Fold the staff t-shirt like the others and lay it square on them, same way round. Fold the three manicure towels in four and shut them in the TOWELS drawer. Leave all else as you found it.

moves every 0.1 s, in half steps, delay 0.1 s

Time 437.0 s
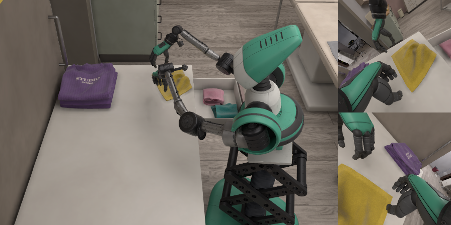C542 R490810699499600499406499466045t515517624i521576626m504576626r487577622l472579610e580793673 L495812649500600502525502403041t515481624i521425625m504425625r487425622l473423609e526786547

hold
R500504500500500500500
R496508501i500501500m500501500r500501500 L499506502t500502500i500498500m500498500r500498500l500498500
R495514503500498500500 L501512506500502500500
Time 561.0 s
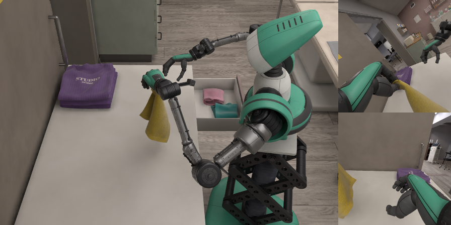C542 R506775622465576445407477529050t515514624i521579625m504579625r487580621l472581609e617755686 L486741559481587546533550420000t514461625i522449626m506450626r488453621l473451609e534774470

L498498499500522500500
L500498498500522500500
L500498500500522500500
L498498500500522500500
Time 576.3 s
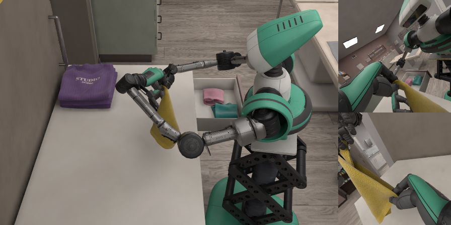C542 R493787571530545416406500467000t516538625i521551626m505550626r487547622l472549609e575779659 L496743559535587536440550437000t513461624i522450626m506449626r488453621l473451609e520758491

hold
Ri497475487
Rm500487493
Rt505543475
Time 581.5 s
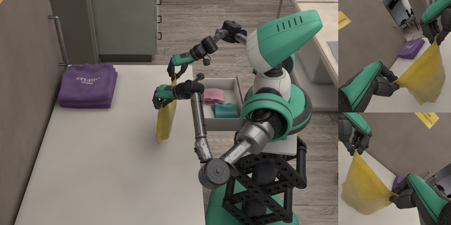C542 R507760599474597499404474495000t516540625i522552626m504549625r487547622l472549609e579744674 L494760552478597514581526447000t514460624i522449626m506450625r488453621l473451609e539758456

hold
hold
hold
hold
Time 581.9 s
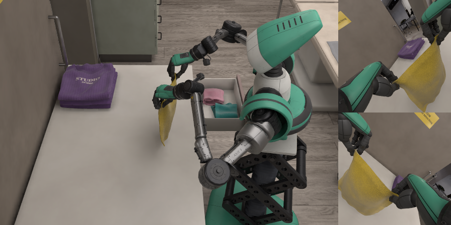C542 R507760599474597499404474495000t516540625i522552626m504549625r487547622l472549609e579744674 L494760552478597514581526447000t514460624i522449626m506450625r488453621l473451609e539758456

hold
hold
hold
hold
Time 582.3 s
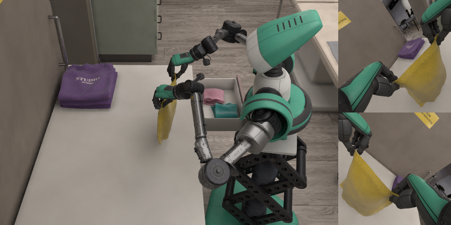C542 R507760599474597499404474495000t516540625i522552626m504549625r487547622l472549609e579744674 L494760552478597514581526447000t514460624i522449626m506450625r488453621l473451609e539758456

hold
hold
hold
hold
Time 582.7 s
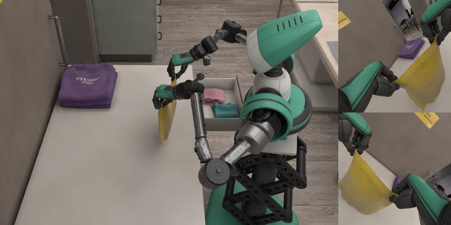C542 R507760599474597499404474495000t516540625i522552626m504549625r487547622l472549609e579744674 L494760552478597514581526447000t514460624i522449626m506450625r488453621l473451609e539758456

hold
hold
hold
hold
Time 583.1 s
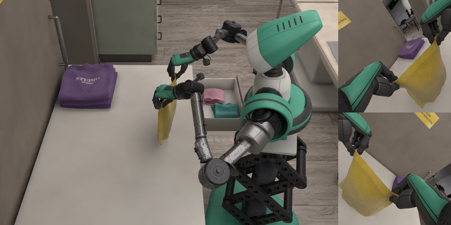C542 R507760599474597499404474495000t516540625i522552626m504549625r487547622l472549609e579744674 L494760552478597514581526447000t514460624i522449626m506450625r488453621l473451609e539758456

hold
hold
hold
hold
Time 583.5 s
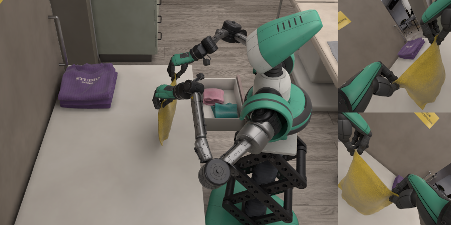C542 R507760599474597499404474495000t516540625i522552626m504549625r487547622l472549609e579744674 L494760552478597514581526447000t514460624i522449626m506450625r488453621l473451609e539758456

hold
hold
hold
hold
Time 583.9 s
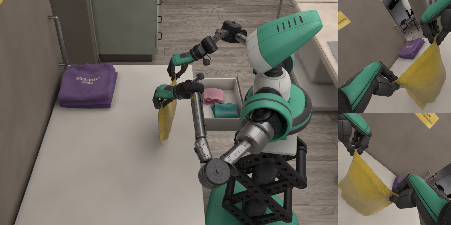C542 R507760599474597499404474495000t516540625i522552626m504549625r487547622l472549609e579744674 L494760552478597514581526447000t514460624i522449626m506450625r488453621l473451609e539758456

hold
hold
R508508498 L508508498500498498500
R515520494500502498500 L515516496
R519532493499502496500 L519524495497500497500
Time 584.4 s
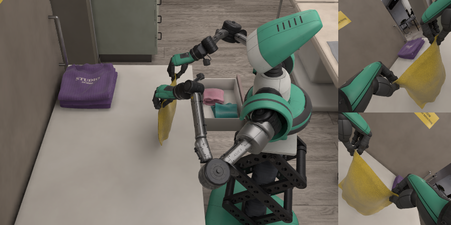C542 R508761599474597499404474495000t516540625i522552626m504549625r487547622l472549609e579745674 L495761552479597514581525447000t514460624i522449626m506450625r488453621l473451609e539758456

R521540493500500494500 L519530495497500495500
R513544495500500492500e505510503 L514536498497500495500
R505546497500500492500e502510501 L506540500497500495500
R494546501500500494500e502514500 L496544501497500495500
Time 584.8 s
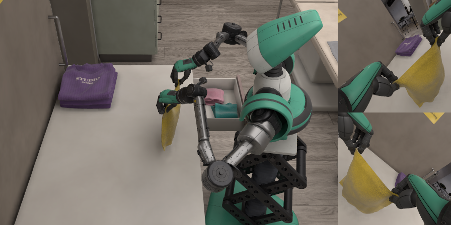C542 R512769597478598499403478496000t516540625i522552626m504549625r487547622l472549609e579747675 L499767551482598512582522447000t514460624i522449626m506450625r488453621l473451609e542758454

R485548506500500494500e500518498 L486546503494500493500
R479542505500500492500 L477542506495500495500
R473538507500500494500 L473540509497500495500
R467530508501500496500 L467532508497500495500
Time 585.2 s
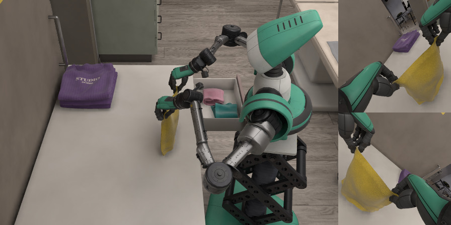C542 R509779598484599499401484496000t516540625i522552626m504549625r487547622l472549609e579750674 L496777551486599509583516446000t514460624i522449626m506450626r488453621l473451609e541761455

R463528509501500496500 L463526509
R459524510501500496500 L457522511500500498500
R455522511499500496500 L455522511499500496500e483508523
R456522513499500496500 L455522511497500497500e482506525
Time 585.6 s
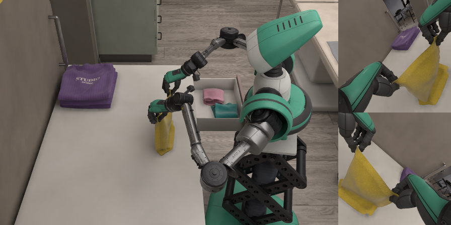C542 R501785600487599500401487496000t516540625i522552626m504549625r487547622l472549609e577753672 L489783553489599507583513446000t514460624i522449626m506450626r488453621l473451609e539765459

R458524513501500498500 L458522513498500499500e484508525
R459526510501500498500 L460526512
R461528510 L463528509500500498500
R463530509 L463530509
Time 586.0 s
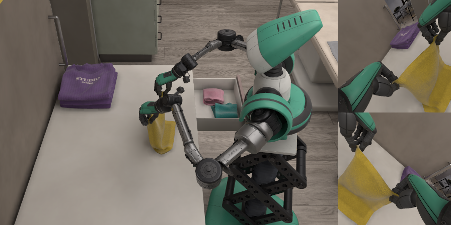C542 R492790603490600500401490496000t516540625i522552626m504549625r487547622l472549609e574755670 L479788556491599505583510445000t514460624i522449626m506450626r488453621l473451609e535767464

R466530511 L463530509
R466532511500500500500 L465532509
R465532509 L465532509498498500500
R465532509500500500500 L465532509
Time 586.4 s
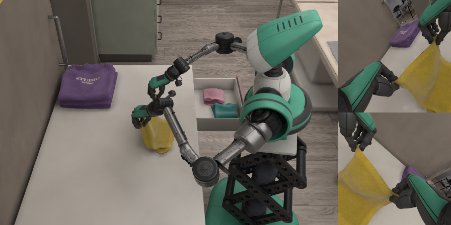C542 R484797605491600500401491496000t516540625i522552626m504549625r487547622l472549609e572757667 L472795558493600505583509445000t514460624i522449626m506450626r488453621l473451609e533770468

R465532509e486504487 L466532511500500500500
R466532511 L465532509
R466530511 L465532509
R467532508 L465532509
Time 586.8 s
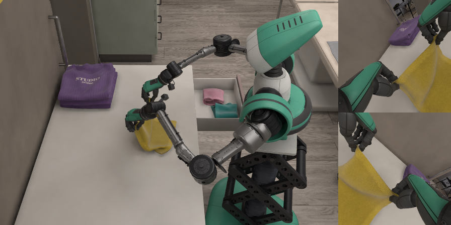C542 R477804607491600500400491496000t516540625i522552626m504549625r487547622l472549609e569759664 L464802560493600504583508445000t514460624i522449626m506450626r488453621l473451609e532772473

R467534508 L467532508500500502500
R467534508500500502500 L467532508
R470532510 L469532508501500504500
R475526508 L475528506
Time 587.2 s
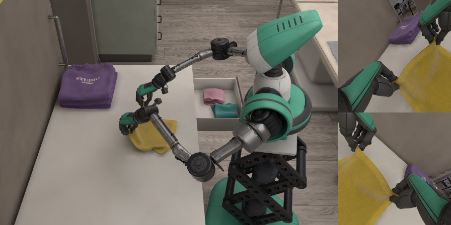C542 R469811609491600500401491496000t516540625i522552626m504549625r487547622l472549609e566762660 L456809562493600505583509445000t514460624i522449626m506450626r488453621l473451609e530774478

R483518504500500502500 L483520504
R490508502 L490508502
hold
hold
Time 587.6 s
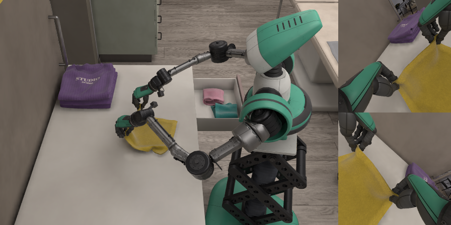C542 R465816610490600500401490495000t516540625i522552626m504549625r487547622l472549609e565764658 L452814563491599505583510445000t514460624i522449626m506450626r488453621l473451609e529776481

hold
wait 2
R495500503 L495500503
R487498507499502502500 L487498507502498500500
R480498511 L481498513502498501500
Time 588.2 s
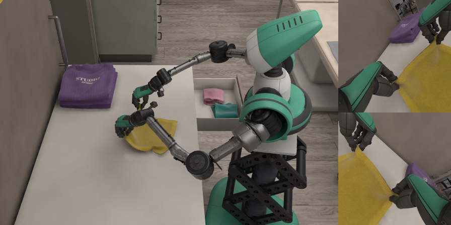C542 R465816610490599500401490496000t516540625i522552626m504549625r487547622l472549609e565764658 L452814564491599505583510445000t514460624i522449626m506450626r488453621l473451609e529776482

R475500515500500502500 L475498515
R473500517500500502500 L473500515500500502500
R471498518501500504500 L471500516502500501500
R473498517 L473498517503500503500
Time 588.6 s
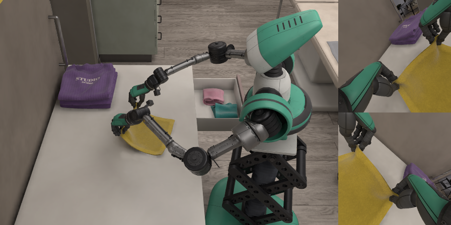C542 R459816613488599499401488496000t516540625i522552626m504549625r487547622l472549609e563764656 L447813567490599506583511446000t514460624i522449626m506450626r488453621l473451609e527775486

R473498517499500502500 L473498517
R479498514499500502500 L479498514500500502500
R484498510 L484498510e493490514
R493498506500500502500 L493498504500500502500
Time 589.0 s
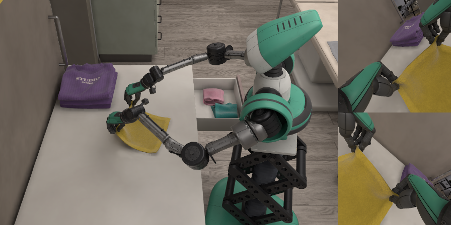C542 R454816617487599499401486496000t516540625i522552626m504549625r487547622l472549609e561764653 L441813570489599508583513446000t514460624i522449626m506450626r488453621l473451609e525775492

hold
hold
hold
R507496496500500502500 L507496496500500502500
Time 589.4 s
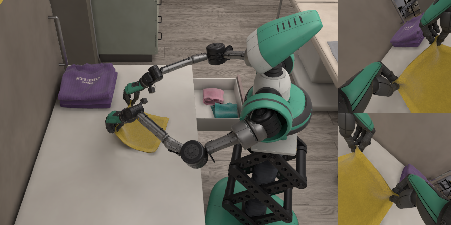C542 R453816617486599499401486496000t516540625i522552626m504549625r487547622l472549609e561764653 L440813571488599508583514446000t514460624i522449626m506450626r488453621l473451609e525774493

R517492494500500506500e513496519 L516494492503500505500
R529486491500500508500 L528492487504500507500
R538484486499500511500 L535490485506500509500
R541488483499500513500 L539492484507500511500
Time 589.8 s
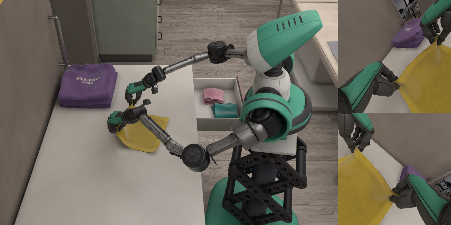C542 R456814616482598499402482496000t516540625i522552626m504549625r487547622l472549609e563763656 L443812570485598510582518446000t514460624i522449626m506450626r488453621l473451609e527775488

R540492486499500513500 L540496486507500511500
R540498486499500513500 L540498486507500513500
R542502487500500515500 L540500486507500513500
R545502489500498516500 L542504487507502513500
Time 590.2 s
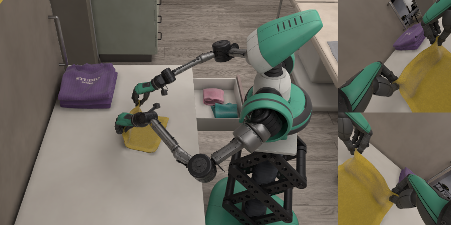C542 R464812613473596499404473496000t516540625i522552626m504549625r487547622l472549609e570766663 L451811566477596515580528447000t514460624i522449626m506450625r488453621l473451609e533778478

R545504489498498517500e537516524 L545504489510502514500
R543508489498500517500 L545506489510500514500
R541510490498500515500 L543510489509500512500
R541512490498500515500 L538512488507500513500
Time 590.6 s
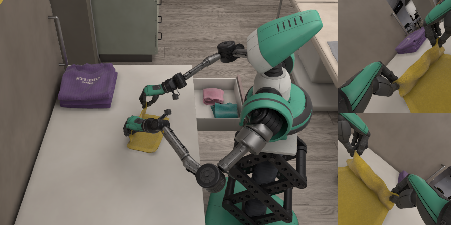C542 R473813611461592499408461496000t516540625i522552626m504549625r487547622l472549609e578770668 L460812564467592522577539449000t514460624i522449626m506450625r488453621l473451609e540781469

R539514490500500515500 L536516489507500513500
R537520491500500515500 L537520491507500513500
R535524491500500515500 L537524491507500511500
R529522493499500511500 L529524491506500509500e533514483
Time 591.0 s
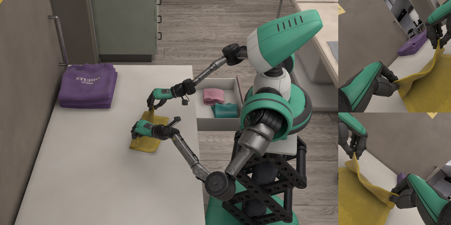C542 R481816609451587498413451496000t516541625i522552626m504549625r487547622l472549609e586776669 L468815562459587527573549452000t514460624i522449626m506450625r488453621l473451609e549785463

R521516495500500508500 L519518493504500507500
L510510498
R502504500
R500500500
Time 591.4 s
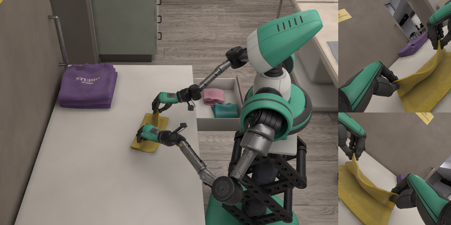C542 R485820607446584498416445496000t516541625i522552626m504549625r487547622l472549609e591780670 L472818561455584530570554454000t514460624i522449626m506450625r488453621l473451609e554788461

hold
hold
hold
R502502500498500500500 L506502499502500501500
R504504499499500502500e500498502 L510506498
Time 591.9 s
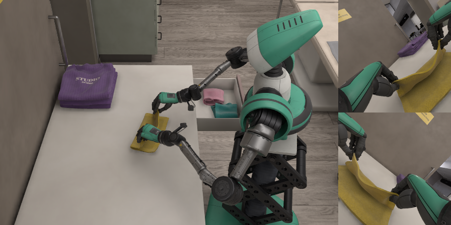C542 R485820607446584498416446496000t516541625i522552626m504549625r487547622l472549609e591780670 L472818561455584530570554454000t514460624i522449626m506450625r488453621l473451609e554788461

R508506498499502504500 L514510497503498503500
R510508498 L517512496
R510512498499502504500 L519514495501498504500
R510512498 L519514495501496504500
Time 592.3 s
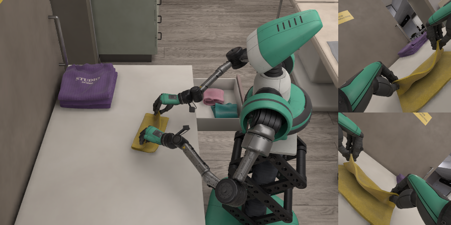C542 R487821607444583498417444498000t516541625i522552626m504549625r487547622l472549609e591781670 L475821560453583531569556455000t514460624i522449626m506450625r488453621l473451609e558790460

R512514497499502504500 L519516495503496503500
R512512497499502504500 L517516494503498503500
R512514497499502504500 L517518496501498504500
R510514498501502504500 L517518496501498504500
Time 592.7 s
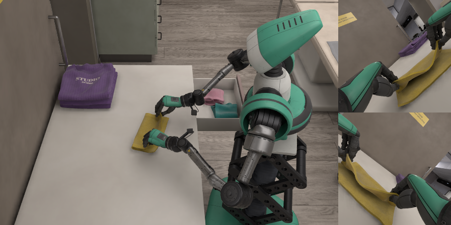C542 R489824607441581498419441499000t516541625i522552626m504549625r487547622l472549609e594783669 L479824558450581531569559458000t514460624i522449626m506450625r488453621l473451609e563793460

R512514497501502504500 L517518496503498503500
R512514497499502504500 L515518496503498503500
R509512496499502502500 L512516497
R506508499500502502500 L508512498
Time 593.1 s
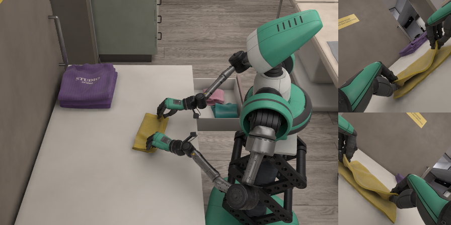C542 R491827606439579499421439500000t516541625i522552626m504549625r487547622l472549609e596786668 L482828558447579532568561460000t514460624i522449626m506450625r488453621l473451609e569796461

L504506499500500502500
hold
R500500500
hold
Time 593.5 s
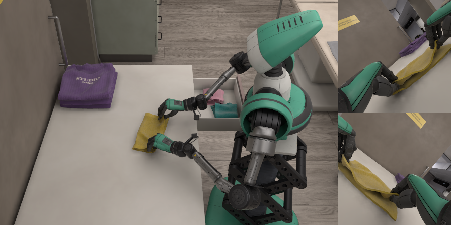C542 R492828606438579500421438501000t516541624i522552626m504549625r487547622l472549609e596787667 L483829558447578532567562460000t514460624i522449626m506450625r488453621l473451609e571798461

Rt505540476 Lt506459477
R500498500500500498500t502527486i498485493m501498497r499508501l498507501 L500498500500500498500t504473486i498514493m499503497r499493501l498494501
R500496500t500498498i499508500m500515500r499521502l498517502 L498494499t502500498i499492500m498488500r499482502l497483502
R500492502500500498500t498477500i499521500m500529502r498530501l499526500 L498494499500498498500t500521500i500476500m499476500r499471501l499475501
R500492502t498472501i498522500m500525501r501519500l501520499 L498494499497498497500t500527500i498475499r500480499l501477499
R500494500501500498500t499476501i498520498m501516499r502508498 L500492500i498480499m500483500r501491498l502486498
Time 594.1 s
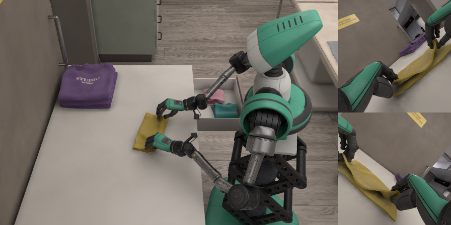C542 R492827606439579500421439501009t516537623i522560626m504563626r486566624l470566611e596786668 L483828557447579531568561460008t515463623i522441626m504438625r486435623l470435611e570797461

R500494500501500498500t500491500i499508499m500504499r502504498l502507499 L500490500500500498500t500510500i499492499m500493500r501495499l501493498
R500494500500500498500t500499500 L500492500500500498500t500504500i499499500l501497499
R500494502500500498500 L500494498497500497500t500503500
R504492501499500496500 L503494497t500501500
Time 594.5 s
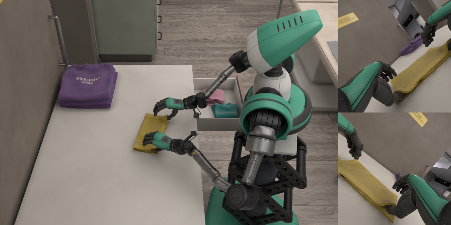C542 R492826606441580500420441501048t515515624i521578625m504578626r488577621l472579609e596786668 L483826557449580530570559460047t515484624i521422625m504423625r487423622l472421609e569795460

R512492499 L507492496500500498500t500499500
R520490497501500496500 L513490495499500496500
R524490496500500494500 L519488493497500495500e493478481
R528488495500500494500 L522488490497502495500
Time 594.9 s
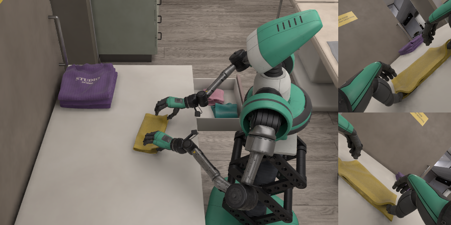C542 R494825606443582500418443501047t515516625i521578625m504578626r488578621l473580609e596785669 L484825556451582529571557459047t515485624i521423625m504423625r487422622l473420609e568793458

R530490494500498494500 L524490490497502495500
R530492496500496494500e508484515 L526492489497502495500
R530490494500496494500 L524490490497504495500
R526488495500498494500 L521488493497504495500
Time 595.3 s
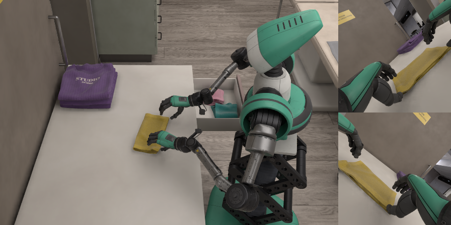C542 R500823605447585499415447499047t515516625i521578625m504578626r488578621l473580609e598782672 L490823554454585527573553457046t515484624i521423625m504423625r487422622l473420609e567789454

R522486498500496494500 L517486494497504495500
R515484502500494492500 L513484495496506493500
R509482504499492490500 L509480494496508491500
R508478506501490489500 L507474494494510491500
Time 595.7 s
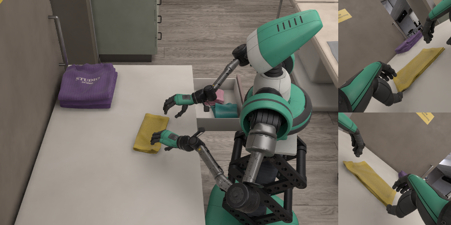C542 R505820604451587498413451497047t515516625i521578625m504578626r488578621l473580609e600779674 L494821552459587526573549453046t515484624i521423625m504423625r487422622l473420609e566783450

R508472506501488489500 L504472493494512491500
R508468506501488489500 L504468493494512491500
R506468507501490489500 L502466493494510491500
R503472505500492492500 L500470494496508493500
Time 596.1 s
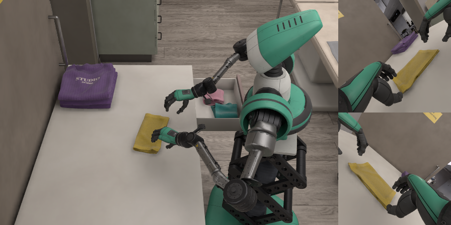C542 R507815605458591495410458489047t515516625i521578625m504578626r488578621l473580609e601772678 L495815551467591525572542444046t515484624i521423625m504423625r487422622l473420609e562774446

R501480504500494494500 L499478496497506495500
R500488502 L500488498
hold
hold
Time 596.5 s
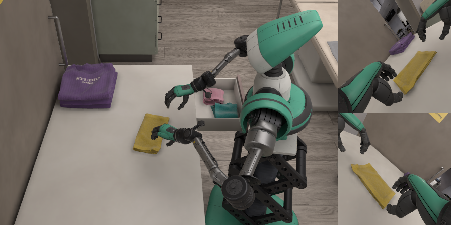C542 R508810606463593494409462485047t515516625i521578625m504578626r488578621l473580609e601768680 L495811550471593524571537440046t515484624i521423625m504423625r487422622l473420609e559769445

hold
R497498495501494498500 L496494491500504498500
R491496490503486495500 L491488482498508499500
R485492481504480493500 L485480473498512499500
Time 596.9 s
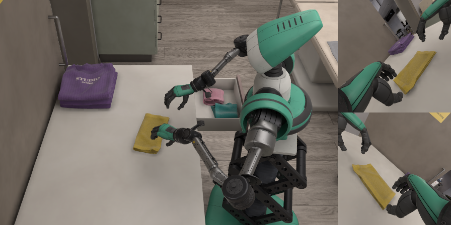C542 R508810605464593493409464482047t515516625i521578625m504578626r488578621l473580609e600768680 L495810549473593524570536439046t515484624i521423625m504423625r487422622l473420609e559768445

R479490474504474491500 L483476465497514497500
R478492471504472491500 L482474461497516495500
R476492469504470493500 L482474461497516495500
R476494469506470492500 L482474463495516497500
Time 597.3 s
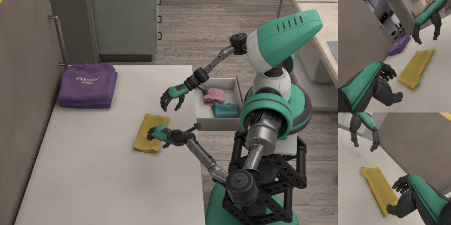C542 R504809600472595490412470464047t515516625i521578625m504578626r488578621l473580609e594765679 L491805542478594524564533430046t515484624i521423625m504423625r487422622l473420609e560756441

R473494468506472490500e450474484 L482476463495518497500
R473498466504472491500e447474480 L482480463497518497500
R472498464504472491500 L483480465497516497500
R472498462506472490500 L483482467495516495500
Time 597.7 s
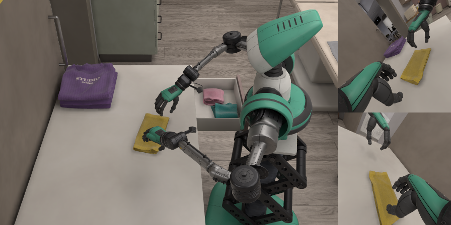C542 R498808593481597488420477444047t515516625i521578625m504578626r488578621l473580609e584760675 L488801534483596524555529422046t515484624i521423625m504423625r487422622l473420609e562749439

R470496462506472492500 L483482467495518495500
R469502460506472492500 L484484469497518497500
R469506458507470494500 L482484470498516499500
R468512457507470496500 L480486470498516499500
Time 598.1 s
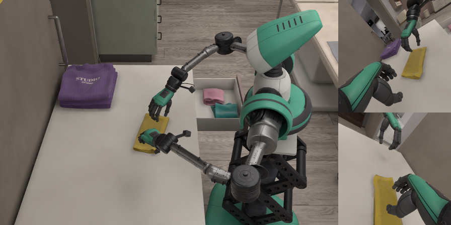C542 R492808584490599489432485428047t515516625i521578625m504578626r488578621l473580609e572757668 L484797527488597522546525415046t515484624i521423625m504423625r487422622l473420609e562748439

R466516455507472496500 L478488471498516499500
R465524453509472496500 L477488473498516499500
R463530452509472496500 L475488475498516499500
R462534450509472496500 L475490475496516499500
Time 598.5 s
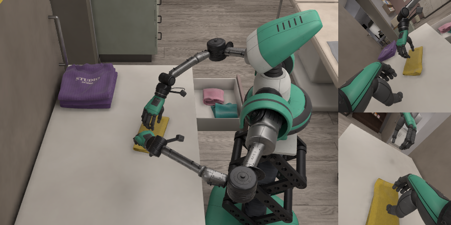C542 R484813575495600493449492414047t515516625i521578625m504578626r488578621l473580609e561759655 L479795521491597522535524409046t515484624i521423625m504423625r487422622l473420609e559751440

R463534452509472496500 L476490477496516499500
R469528458507476496500 L479492481498512499500
R478522471506484499500 L484496487498508499500
R488512486502492500500 L492498494
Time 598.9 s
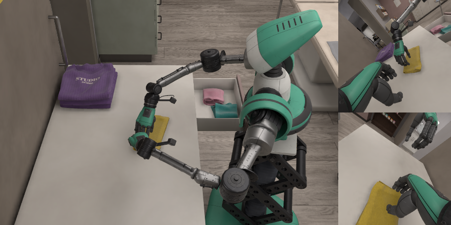C542 R477819565500600498467498406047t515516625i521578625m504578626r488578621l473580609e552762636 L474793516495598521526522406046t515484624i521423625m504423625r487422622l473420609e555757444

hold
R500498502
hold
hold
